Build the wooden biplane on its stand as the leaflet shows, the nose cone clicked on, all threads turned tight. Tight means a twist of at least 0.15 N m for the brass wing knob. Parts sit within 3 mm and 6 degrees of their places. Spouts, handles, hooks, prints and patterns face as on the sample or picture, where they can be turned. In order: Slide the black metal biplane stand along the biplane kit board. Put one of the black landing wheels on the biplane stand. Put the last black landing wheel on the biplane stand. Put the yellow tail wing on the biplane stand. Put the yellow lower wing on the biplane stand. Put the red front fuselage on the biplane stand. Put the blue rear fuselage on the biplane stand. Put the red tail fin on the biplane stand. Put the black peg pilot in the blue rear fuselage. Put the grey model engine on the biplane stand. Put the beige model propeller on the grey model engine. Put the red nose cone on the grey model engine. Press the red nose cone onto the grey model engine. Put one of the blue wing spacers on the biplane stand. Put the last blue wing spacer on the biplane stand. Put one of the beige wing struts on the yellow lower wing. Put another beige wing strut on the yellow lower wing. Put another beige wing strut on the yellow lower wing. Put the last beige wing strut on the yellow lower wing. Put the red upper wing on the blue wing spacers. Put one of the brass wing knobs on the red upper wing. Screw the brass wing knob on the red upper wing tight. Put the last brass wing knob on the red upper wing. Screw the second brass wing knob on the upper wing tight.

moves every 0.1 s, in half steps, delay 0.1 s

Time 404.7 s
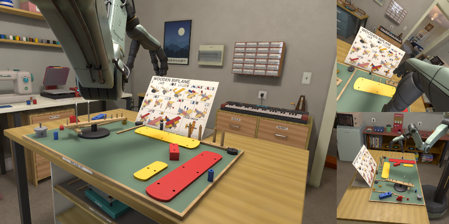C513 R479510458500600500581500559115t519487648i527625649m505626650r484626645e463512375

hold
R502500500
R504500503 B498500500
R506500503 B496500500
R507498503 B495500500
R509498506 B494500500
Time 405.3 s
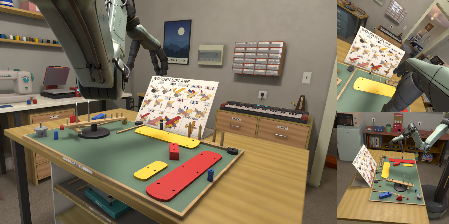C513 R479510458500600500581500559115t519487648i527625649m505626650r484626645e463512374

R512500510 B492500500
R516500511 B491500500
R518498512 B490500500
R520498514 B488500500
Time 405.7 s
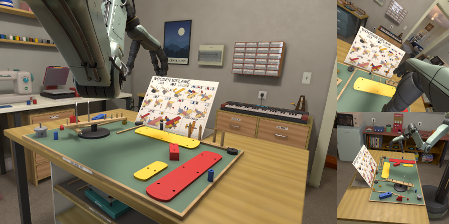C513 R479510458500600500581500559115t519487648i527625649m505626650r484626645e462510373

R522500514 B487500500
R522500514 B486500500
R523500517 B485500500
R525500519 B485500500
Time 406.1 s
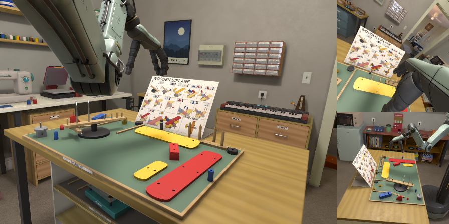C513 R480510458500600500581500559115t519487648i527625649m505626650r484626645e460509372

R525498519 B485500500
R527498519 B484500500
R527500517 B484500500
R525500517 B484500500
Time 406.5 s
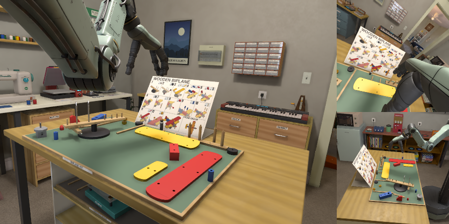C513 R480510458500600500581500559115t519487648i527625649m505626650r484626645e458506370

R525500519 B484500500
R527500519 B484500500
R525498517 B485500500
R523498517 B486500500
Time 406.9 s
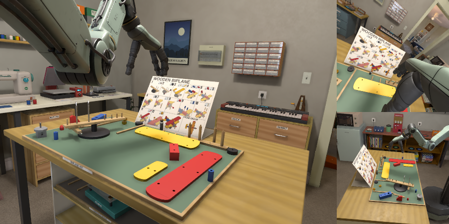C513 R480510458500600500581500559115t519487648i527625649m505626650r484626645e455503367

R523500517 B486500500
R522500514 B487500500
R518500512 B489500500
R516500511 B490500500
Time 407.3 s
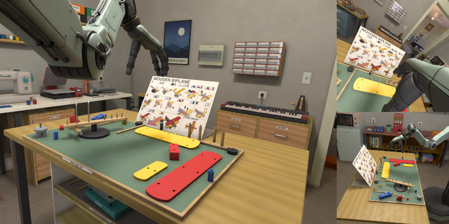C513 R480510458500600500581500559115t519487648i527625649m505626650r484626645e453499365

R516500511 B491500500
R513500508 B492500500
R511500506 B494500500
R507500505 B495500500
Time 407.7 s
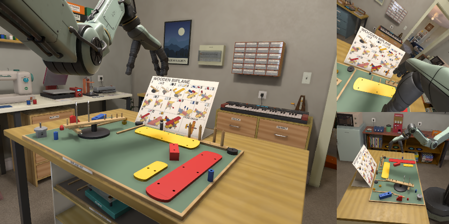C513 R480510458500600500581500559115t519487648i527625649m505626650r484626645e452498364

R506500503
B499500500
hold
R500500498
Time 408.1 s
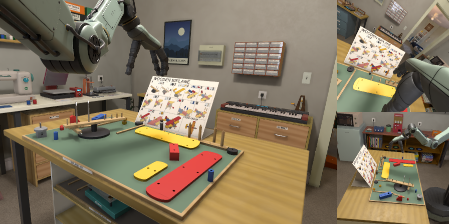C513 R480510458500600500581500559115t519487648i527625649m505626650r484626645e451497363

B500500501
B500500502
R500500498 B500500503
R502500498 B500500504
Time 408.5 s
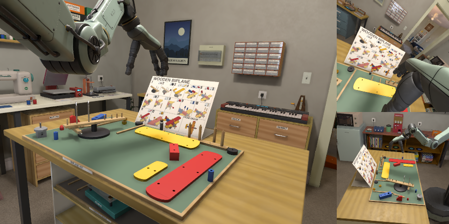C513 R479510458500600500581500559115t519487648i527625649m505626650r484626645e451497363

R507500497500502500500 B500500505
R509498498 B500500506
R511498496500502500500 B500500506
R513500496500502500500 B500500507
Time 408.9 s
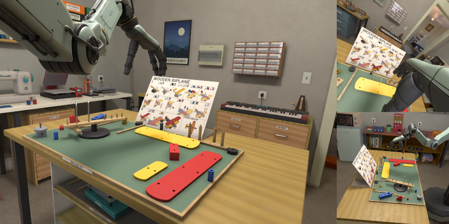C513 R478510458500600500580500559115t519487648i527625649m505626650r484626645e450497363

R517500495500502500500 B500500507
R519500495500502500500 B500500508
R522500494500504500500 B500500509
R522500494 B500500510
